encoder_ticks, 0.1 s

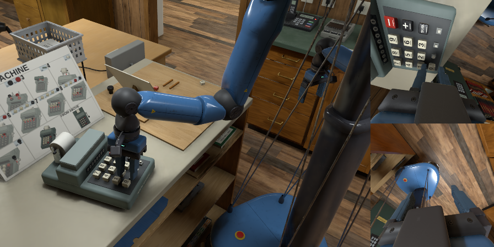R joints -1 -37 131 0 -94 1, 209 -214 875, 0 0 -100, 0 -100 0, 94. L joints 88 10 103 -6 -107 -137, 76 645 942, -9 11 -99, -74 -67 0, 30. Torso joints 760. Base. Camera -570 817 1636, 69 -38 -62, -46 -89 3
2041,1625,3542,2047,977,2054,94,3044,2158,3225,1981,832,486,30,760,0,0,2048

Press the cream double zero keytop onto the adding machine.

2044,1625,3542,2048,976,2051,94,2991,2107,3313,1978,789,504,36,760,0,0,2048
